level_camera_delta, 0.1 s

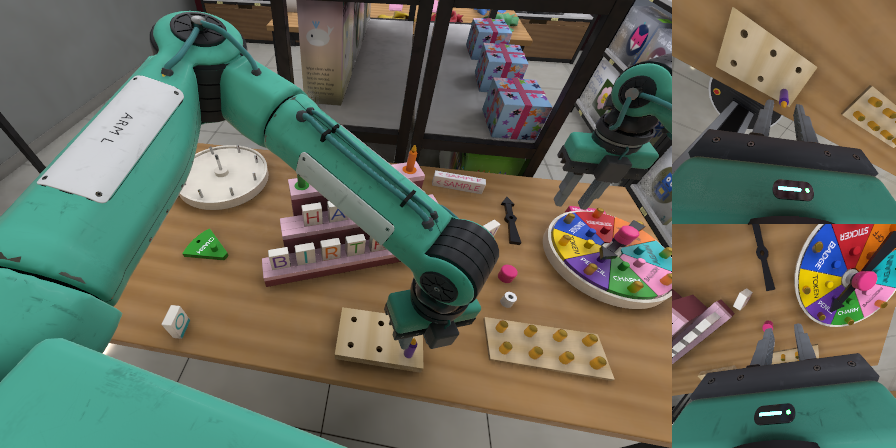R 426 409 429, 0 100 0, 98 0 -21, 30. L 124 496 211, -2 100 2, 98 1 21, 30. Base. Camera 1389, 0 74 67, 100 0 0

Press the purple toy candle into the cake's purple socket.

R500500500 L499524501500500500500 B500500500
